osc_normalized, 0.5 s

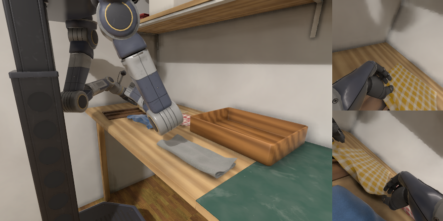R 406 80 790, 37 8 -93, 91 19 37, 12, tips 15 33 124, 21 61 126, 4 60 125, -12 59 122, -28 62 110. L 407 305 828, 66 -50 -56, -52 -84 14, 12, tips 15 -33 124, 21 -61 126, 4 -59 125, -12 -57 122, -28 -62 109. Base. Camera -116 -705 1070, 56 78 -27, 81 -58 1

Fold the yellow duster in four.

[-0.039, -0.024, 0.111, -0.022, 0.060, 0.000, 0.38, -0.001, -0.036, 0.000, 0.000, 0.038, -0.003, 0.001, 0.039, 0.000, 0.000, 0.050, 0.000, 0.006, 0.053, -0.002, -0.045, 0.038, 0.099, 0.160, -0.111, -0.130, 0.38, 0.000, 0.038, 0.000, 0.000, -0.022, -0.004, 0.001, -0.041, -0.001, -0.001, -0.059, 0.000, 0.003, -0.051, 0.000, 0.000, 0.000, 0.000]
